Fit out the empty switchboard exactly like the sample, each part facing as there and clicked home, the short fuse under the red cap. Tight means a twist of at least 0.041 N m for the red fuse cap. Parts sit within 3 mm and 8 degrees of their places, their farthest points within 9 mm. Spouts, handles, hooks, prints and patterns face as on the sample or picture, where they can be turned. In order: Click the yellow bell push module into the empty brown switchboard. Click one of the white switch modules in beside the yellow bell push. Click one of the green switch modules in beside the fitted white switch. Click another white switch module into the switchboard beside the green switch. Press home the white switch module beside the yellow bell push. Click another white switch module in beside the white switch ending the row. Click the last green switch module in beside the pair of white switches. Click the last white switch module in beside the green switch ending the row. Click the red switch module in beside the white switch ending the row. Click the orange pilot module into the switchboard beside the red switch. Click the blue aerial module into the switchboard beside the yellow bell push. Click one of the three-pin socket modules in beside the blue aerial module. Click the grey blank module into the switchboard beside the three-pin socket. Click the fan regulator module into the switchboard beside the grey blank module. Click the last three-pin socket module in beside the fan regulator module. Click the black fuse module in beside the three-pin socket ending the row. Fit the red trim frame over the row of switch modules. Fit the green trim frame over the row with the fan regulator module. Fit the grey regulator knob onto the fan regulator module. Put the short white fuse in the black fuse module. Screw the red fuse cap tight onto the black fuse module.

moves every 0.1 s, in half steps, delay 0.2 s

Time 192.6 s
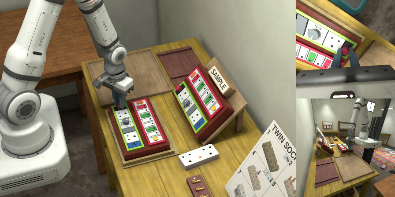C541 R459794576500600500420500561017e433648554

R499500498500454500500
R499500498500412500500
R499500498500386500500
R500500500500380500500
R500500500500378500500
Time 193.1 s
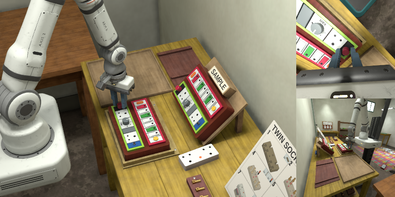C541 R459794576500600500406500535025e433648554

R500500500500378500500
R498500501500380500500
R498500501500380500500
R500500500500380500500
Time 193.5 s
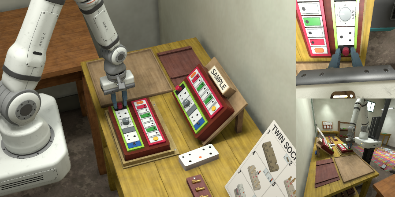C541 R459794576500600500411500454025e433648554

R500498500500378500500
R500498500500378500500
R500500500500380500500
R500500500500380500500
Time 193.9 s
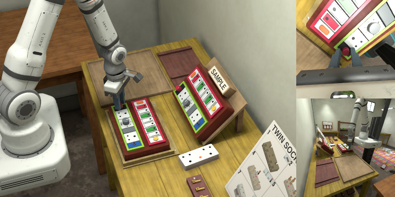C541 R459794576500600500473500404025e433648554

R500500500500380500500
R500500500500378500500
R500500500500378500500
R500500500500380500500
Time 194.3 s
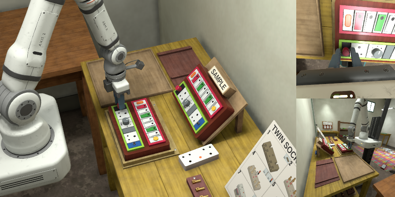C541 R459794576500600500553500415025e433648554

R500500500500380500500
R499500498500380500500
R500500500500378500500
R500500500500380500500
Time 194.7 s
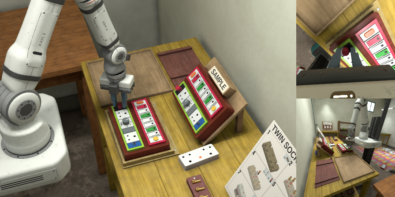C541 R459794576500600500598500482025e433648554

R500500500500380500500
R500500500500380500500
R500498500502378499500
R500498500502378499500
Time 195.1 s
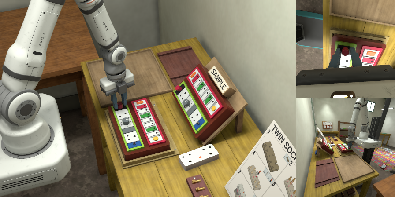C541 R459794576500600500580501561025e433648554

R500500500500380500500
R500500500500380500500
R500500500500386500496
R499500498500424500500
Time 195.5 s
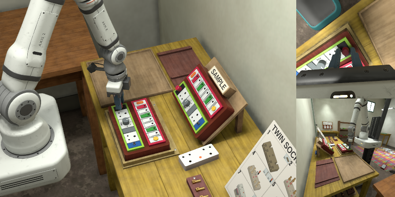C541 R459794576500600500509500600025e433648554

hold
R500500500500494500496
hold
R500500500500500500496
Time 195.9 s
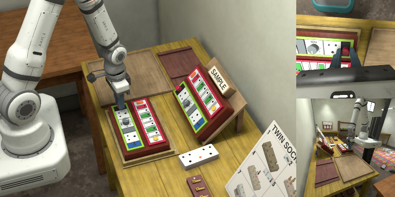C541 R459794576499600500456500590021e433648554

hold
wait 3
R500500500500548500500
R500502500500594500500
R500502500500618500500
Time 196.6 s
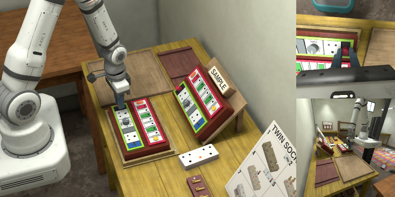C541 R459794576499600500456500590018e433648554

R500502500500620500500
R500502500500620500500
R500502500500620500500
R500502500500620500500
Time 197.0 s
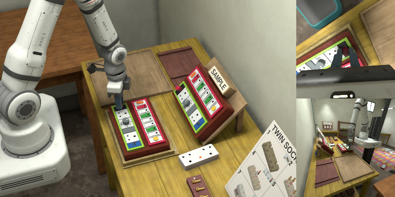C541 R459794576499600500525500597018e433648554

R500502500500622500500
R500502500500622500500
R500502500500620500500
R501502502500620500500
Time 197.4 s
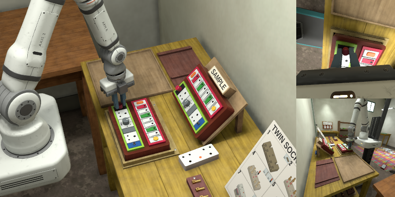C541 R459794576500600500588500547018e433648554

R501502502500620500500
R501502502500622500500
R501502502500622500500
R501502502500620500500
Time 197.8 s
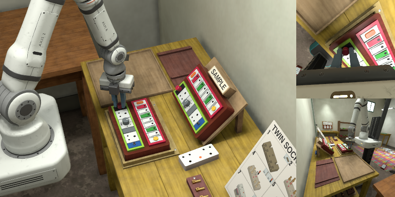C541 R458794576500600500594500467018e433648554

R500502500500620500500
R500502500500620500500
R500502500502620499500
R500502500500620500500
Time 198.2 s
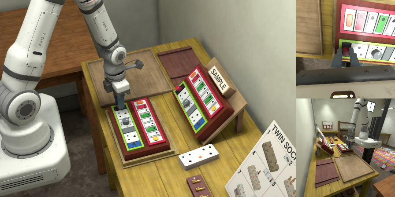C541 R458794576500600499539500408018e433648554

R500502500500622500500
R500502500500622500500
R500502500500620500500
R500502500500620500500
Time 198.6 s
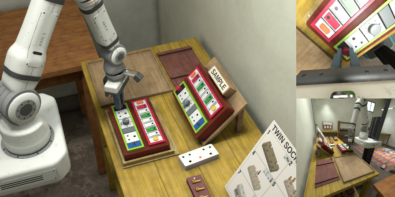C541 R458794576500600500458499409018e433648554

R500502500500622500500
R500502500500622500500
R500502500500620500500
R500502500500620500500
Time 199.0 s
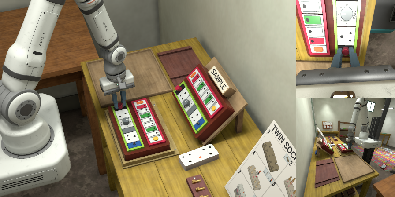C541 R458794576500600500405500470018e433648554

R500502500500612500500
R500502500500576500500
hold
hold
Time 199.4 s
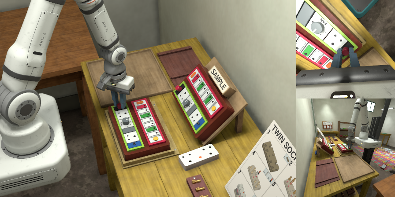C541 R459794576499600500413500549018e433648554

hold
R500500500500500500510
R500498500500492500508
R500498500500452500500
R500496500502410499500
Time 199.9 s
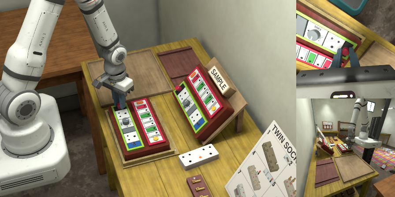C541 R459794576499600500421500561018e433648554

R500498500502384499500
R500498500500380500500
R500500500500380500500
R500500500500380500500
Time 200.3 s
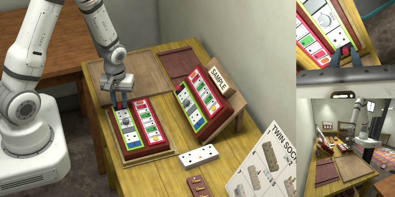C541 R459794576500600500400500505026e433648554

R500500500500378500500
R500500500500378500500
R500500500500378500500
R499500498500388500496
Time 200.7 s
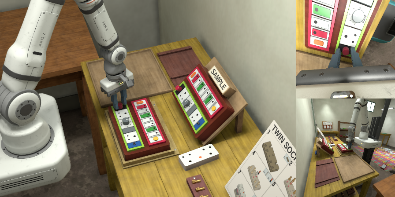C541 R459794576500600500429500429026e433648554

R500500500500426500500
R500500500500468500500
R500500500500494500496
hold
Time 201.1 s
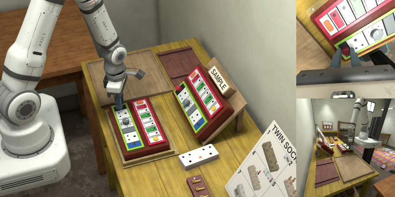C541 R459794576499600500485500401022e433648554

R500500500500500500496
hold
R500500500500500500496
R500500500500508500500
R500500500500546500500
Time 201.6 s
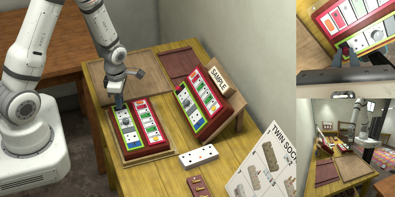C541 R459794576499600500486500401018e433648554

R500502500500590500500
R500502500500616500500
R500502500500620500500
R500502500500620500500
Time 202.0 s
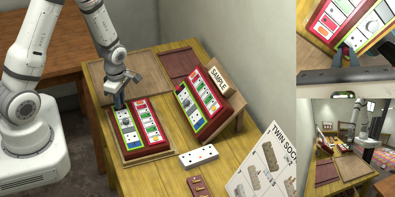C541 R459794576500600500449500414017e433648554

R500502500500620500500
R500502500500622500500
R500502500500622500500
R501502502500622500500
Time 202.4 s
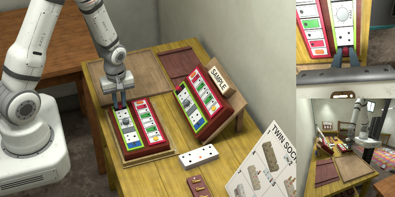C541 R459794576500600500402500479017e433648554

R501502502500614500500
R501502502500574500500
R501502502500532500500
hold
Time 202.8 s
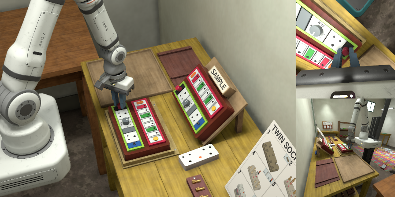C541 R458794576500600500417500556017e433648554

hold
hold
R501502502502498499510
R501500502502490499508
R501498502501452502500
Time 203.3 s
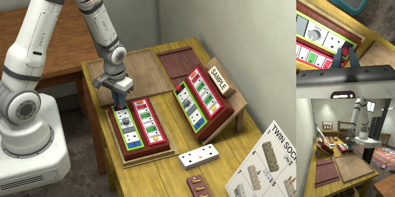C541 R458794576500600499421500561017e433648554

R500498500501410502500
R500498500500386500500
R499500498500380500500
R500500500500378500500
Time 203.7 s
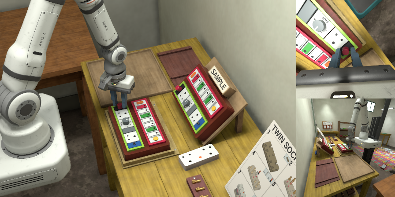C541 R459794576499600500403499525025e433648554

R500500500500380500500
R500498500502380499500
R498498501500380500500
R500500500500378500500
